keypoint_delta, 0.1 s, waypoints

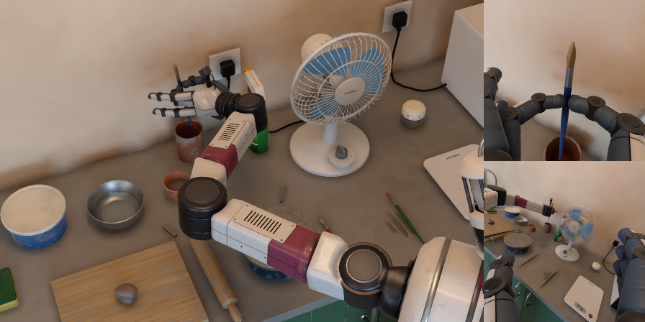R 576 1058 966, -79 7 61, 55 -37 75, 126, tips 0 -75 145, 23 74 147, 0 74 147, -23 74 147. L -196 1232 1441, -76 17 63, 64 0 77, 2, tips 0 14 128, 23 -82 143, 0 -7 131, -23 -82 143. Camera 1469, -2 72 69, 100 3 0

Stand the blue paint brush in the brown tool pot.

R500500500500500499500500499 L497504508497493496502493503t500497498i500500500m500505497r500500500
